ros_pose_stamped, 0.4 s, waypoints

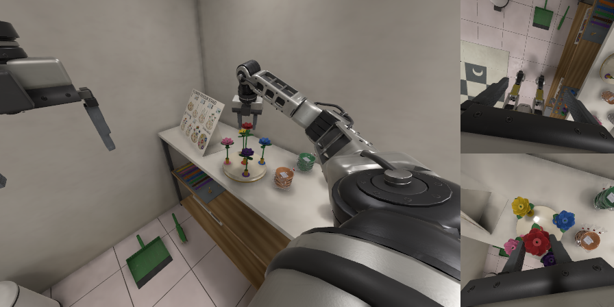R 471 -531 231, 12 -21 -97, -87 -50 0, 47. L 403 -14 370, 0 0 -100, 0 -100 0, 110. Base. Head -45 35. Camera 102 -62 502, 58 -58 -57, -71 -71 0
right_pose: {position: {x: 0.4705, y: -0.5307, z: 0.2309}, orientation: {x: 0.859, y: -0.498, z: 0.105, w: 0.062}}
right_gripper: {position: 0.0474}
left_pose: {position: {x: 0.4035, y: -0.0139, z: 0.3704}, orientation: {x: 1.000, y: 0.001, z: 0.000, w: 0.000}}
left_gripper: {position: 0.1100}
base: {forward: 0.0000, left: 0.0000, turn_left: 0.000}
head: {pan: -0.785, tilt: 0.609}

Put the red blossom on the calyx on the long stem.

right_pose: {position: {x: 0.4711, y: -0.5314, z: 0.2170}, orientation: {x: 0.859, y: -0.498, z: 0.105, w: 0.062}}
right_gripper: {position: 0.0375}
